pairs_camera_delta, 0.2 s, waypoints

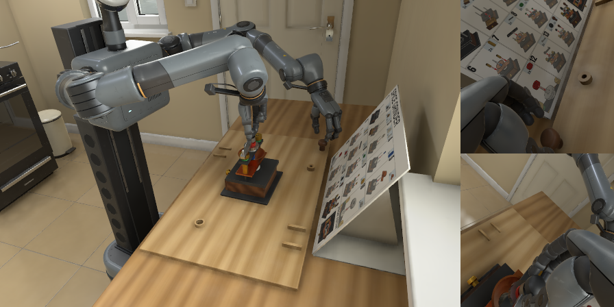R 53 -61 904, 6 86 51, 20 -51 84, 23, tips 17 26 124, 25 66 125, 6 66 124, -13 40 66. L 303 -66 1103, 7 85 52, -48 -43 77, 41, tips 16 -18 124, 26 -76 125, 6 -76 125, -13 -40 66. Base. Camera 610, -7 -85 -52

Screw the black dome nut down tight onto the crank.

R: position x=-1 y=-1 z=+1 rotation rx=+2.3 ry=+25.0 rz=+14.7 grip=-18 thumb thumb_x=+2 thumb_y=+14 thumb_z=-4 index index_x=+0 index_y=-6 index_z=-2 middle middle_x=+0 middle_y=-4 middle_z=-2 ring ring_x=+0 ring_y=+0 ring_z=-3 | L: position x=-1 y=-1 z=+0 rotation rx=+0.0 ry=+0.0 rz=-0.1 grip=+1 thumb thumb_x=+0 thumb_y=+0 thumb_z=+0 index index_x=+0 index_y=+0 index_z=+0 middle middle_x=+0 middle_y=+0 middle_z=+0 ring ring_x=+0 ring_y=+0 ring_z=+0 | base forward=+0 left=+0 turn_left=+0.0
